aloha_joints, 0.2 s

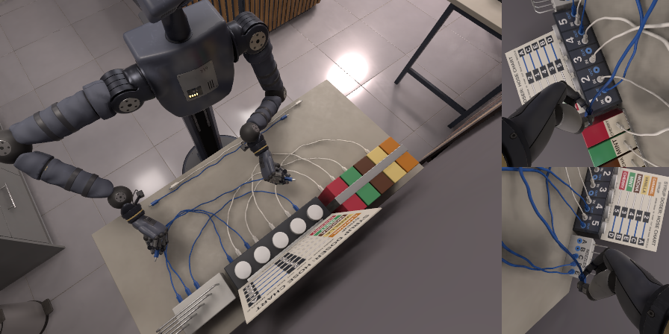R joints -6 93 -31 126 -17 -28 36, 474 -400 1004, 65 -47 -60, 57 82 -2, 3, tips 16 35 124, 16 60 125, 6 45 63, -10 43 56, -22 41 51. L joints 9 18 -46 125 -35 -76 -22, 488 125 1002, 64 63 -44, -69 72 4, 4, tips 16 -34 124, 16 -59 126, 6 -45 63, -10 -43 56, -22 -42 51. Torso joints 798. Base. Camera 718 -151 1937, -34 18 -92, 52 85 -2
[0.150, 0.321, -0.810, 2.185, -0.609, -1.321, -0.381, 0.04, 0.016, -0.034, 0.124, 0.016, -0.059, 0.126, 0.006, -0.045, 0.063, -0.010, -0.043, 0.056, -0.022, -0.042, 0.051, -0.110, 1.631, -0.545, 2.192, -0.297, -0.497, 0.633, 0.03, 0.016, 0.035, 0.124, 0.016, 0.060, 0.125, 0.006, 0.045, 0.063, -0.010, 0.043, 0.056, -0.022, 0.041, 0.051, 0.798, 0.000, 0.000, 0.000]

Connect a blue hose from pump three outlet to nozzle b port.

[0.200, 0.324, -0.855, 2.185, -0.499, -1.262, -0.419, 0.00, 0.016, -0.043, 0.121, 0.017, -0.050, 0.123, 0.006, -0.045, 0.063, -0.010, -0.043, 0.056, -0.021, -0.041, 0.051, -0.017, 1.710, -0.684, 2.186, -0.624, -0.333, 0.919, 0.00, 0.016, 0.049, 0.119, 0.018, 0.047, 0.120, 0.007, 0.045, 0.062, -0.011, 0.043, 0.056, -0.021, 0.041, 0.051, 0.799, 0.000, 0.000, 0.000]
